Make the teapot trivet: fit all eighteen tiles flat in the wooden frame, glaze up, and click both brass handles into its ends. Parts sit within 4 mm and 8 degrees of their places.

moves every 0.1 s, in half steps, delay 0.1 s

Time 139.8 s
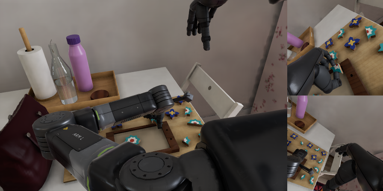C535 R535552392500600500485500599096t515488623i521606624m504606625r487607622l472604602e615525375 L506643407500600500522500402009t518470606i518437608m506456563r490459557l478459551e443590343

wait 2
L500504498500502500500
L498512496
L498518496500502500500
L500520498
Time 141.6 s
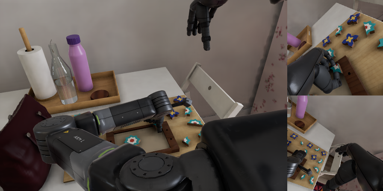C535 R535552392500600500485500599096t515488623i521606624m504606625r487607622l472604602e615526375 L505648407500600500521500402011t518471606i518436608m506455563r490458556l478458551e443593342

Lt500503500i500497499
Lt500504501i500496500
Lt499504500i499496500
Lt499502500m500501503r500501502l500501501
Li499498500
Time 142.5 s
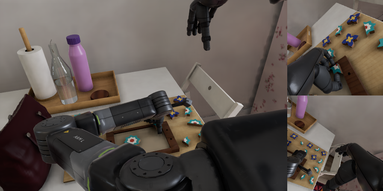C535 R535552392500600500485500599096t515488623i521606624m504606625r487607622l472604602e615525375 L505648407500600500521500402018t517476607i517430608m506456566r490459558l478459552e443593342

L516478488500486500500i500501500m500501505l501502503
L536486474500478500500m500500506r500499504l500501505
L558492460500472500500t500499500m500500505r500500504
L576500446500468502500m500500503l500500503e566520548
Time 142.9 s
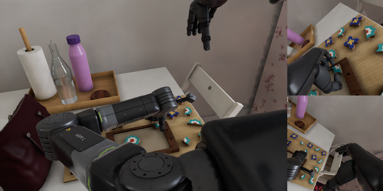C535 R535552392500600500485500599096t515488623i521606624m504606625r487607622l472604602e615525375 L510643404500600500531500405017t517476607i517431608m506456571r490459561l478461556e447594346

L584502440500466502500m500500502r500500502e580524552
L580506442500468502500r500500502l501500502e584528546
L568514450498468500500m500500501e580518542
L552518462498470500500e568500538
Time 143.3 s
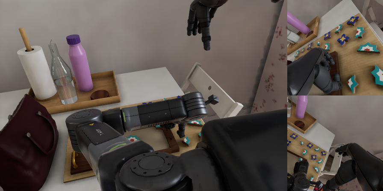C535 R536552392500600500485500599096t515488623i521606624m504606625r487607622l472604602e615525375 L525644393500600500552500414016t517475607i517431608m506456574r490459565l479461559e463599355

L536518474500476500500r500501501e552488530
L520514484500484502500e530488518
hold
L500502498500498500500
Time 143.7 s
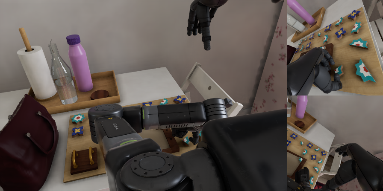C535 R536552392500600500485500599096t515488623i521606624m504606625r487607622l472604602e615525375 L532647388500600500564500423016t517475607i517431608m506456574r490460566l479461560e470597359

hold
hold
hold
L502504498
L502512498e500496502
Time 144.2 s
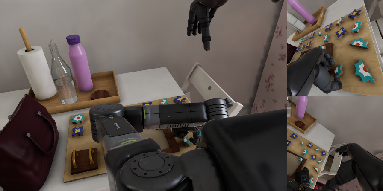C535 R536552392500600500485500599096t515488623i521606624m504606625r487607622l472604602e615525375 L532647388500600500564500423016t517475607i517431608m506456574r490460566l479461560e470597359

L500520498e500494504
L500522498e500490504
L500520498e502490504
L502512498e502492504
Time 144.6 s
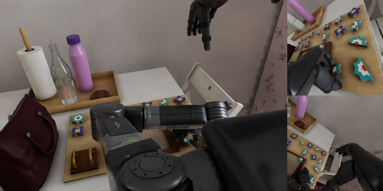C535 R536552392500600500485500599096t515488623i521606624m504606625r487607622l472604602e615525375 L532650388500600500564500423016t517475607i517431608m506456574r490460566l479461560e470597360

hold
L500502500
hold
hold
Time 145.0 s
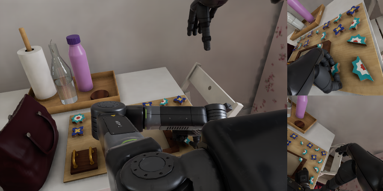C535 R536552392500600500485500599096t515488623i521606624m504606625r487607622l472604602e615525375 L532651388500600500564500423016t517475607i517431608m506456574r490460566l479461560e471596360

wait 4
Lt501495500i501505500
hold
Li501505500
Li500505500
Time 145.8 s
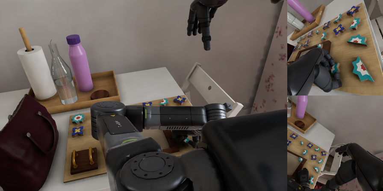C535 R536552392500600500485500599096t515488623i521606624m504606625r487607622l472604602e615525375 L532651388500600500564500423009t518470607i518436608m506456574r490460566l479461560e471596360

Lt500503499i500501499
L500502498t499500498i500502498m500500499r500500499l500500499
Lt500496498i501504498m500500497r500500497l500500497
Lt500496499l501500497
L500496498t501496499i501505499m500500497r500500497
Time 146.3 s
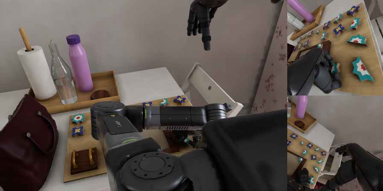C535 R536552392500600500485500599096t515488623i521606624m504606625r487607622l472604602e615525375 L532651388500600500564500423009t517471606i518437607m506456573r490460565l479461558e470596360

L500488498t501496499i501506498m500500497r500500497l501499498e498480506
L496478500m500500497l500500498e496462510
L492468500500504500500t500495498m500500497r500500497l500500498e490446512
L478462502500508500500m500500497l500500498e472434506
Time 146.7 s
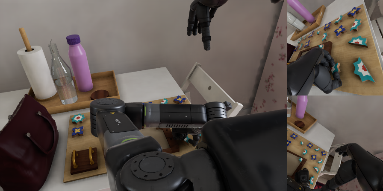C535 R536552392500600500485500599096t515488623i521606624m504606625r487607622l472604602e615525375 L531649388500600500564500423008t518470607i518438608m506456569r490460561l479460555e470593361

L454460506500514500500m500500497r500499497l500499498e446434490
L426468510500518500500e418444468
L404484512498520500500m500500497r500499498l500499498e396462444
L390496516498520500500e390472426
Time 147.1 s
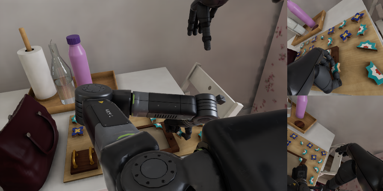C535 R536552392500600500485500599096t515488623i521606624m504606625r487607622l472604602e615525375 L520641390500600500556500417008t518470607i518437608m506456565r490459558l479459553e455579356

L384500518500520500500e392484412
L384502516500520500500m500499499r500499499l500499499e400484404
L384502516500520500500e412482400
L384498518502520500500e426478400
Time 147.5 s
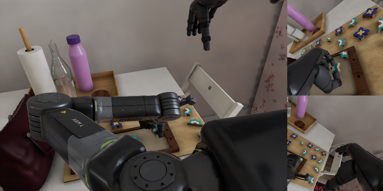C535 R535552392500600500485500599096t515488623i521606624m504606625r487607622l472604602e615525375 L497641393500600499544499410009t518470607i518437608m506456563r490459556l478458551e435576338

L386500518502520500500r499498499e438482402
L394504516500520500500e452488412
L408508514500518500500e466492428
L428512510502518500500e476494444
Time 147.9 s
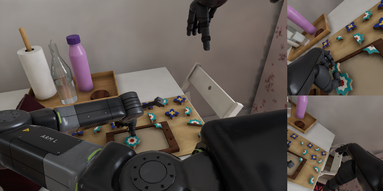C535 R535552392500600500485500599096t515488623i521606624m504606625r487607622l472604602e616525375 L475641397500600499531499405009t518470607i518437608m506455562r490457556l478458551e425573320

L450512506502516500500
L474510504
L490506500500504500500
hold
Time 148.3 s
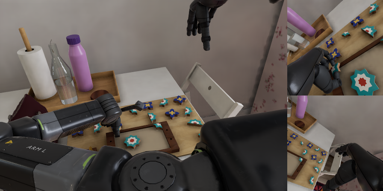C535 R535552392500600500485500599096t515488623i521606624m504606625r487607622l472604602e616525375 L465643399500600500522500402009t518470607i518437608m506455562r490457555l478458551e423573315

hold
hold
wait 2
L504500500
hold
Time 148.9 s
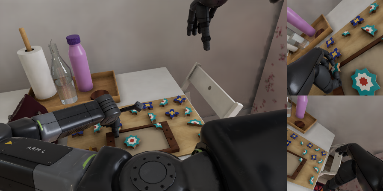C535 R535552392500600500485500599096t515488623i521606624m504606625r487607622l472604602e616525375 L465643398500600500522500402009t518470607i518437608m506455562r490457555l478458551e423573315

hold
hold
L504506496498504502500
L504512496496506504500
L504518496496504504500
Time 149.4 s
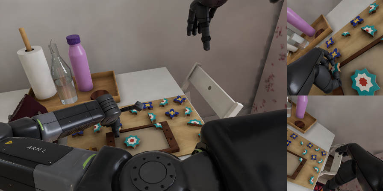C535 R535552392500600500485500599096t515488623i521606624m504606625r487607622l472604602e616525375 L465644398500600499521499402009t518470607i518437608m506455562r490457555l478458551e423573315

L502518498
L502516498
L500512500
L500510500
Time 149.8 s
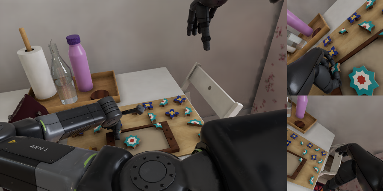C535 R535552392500600500485500599096t515488623i521606624m504606625r487607622l472604602e616525375 L466647398498600498519498402009t518470607i518437608m506455562r490457555l478458551e424574316

hold
L502504498
hold
hold
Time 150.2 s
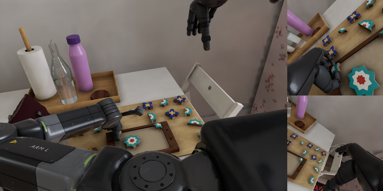C535 R535552392500600500485500599096t515488623i521606624m504606625r487607622l472604602e616525375 L465648398498600498519498402009t518470607i518437608m506455562r490457555l478458551e424575317

Lt499498499i500503499
Lt500501500i500501500
Li500499500
Lt500502500i500498500
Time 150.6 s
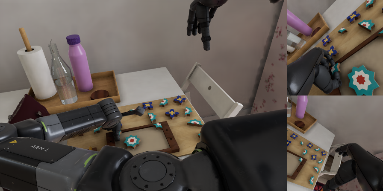C535 R535552392500600500485500599096t515488623i521606624m504606625r487607622l472604602e616525375 L465648398498600498519498402010t518471607i518437608m506455562r490457555l478458551e424575317

Lt500502500i500497500
Lt500503500i500497500
Lt499503500i499495500m500501504r500502504l500501503
Li499495500m500501506
Li499495500m500500507r500502507l501502506
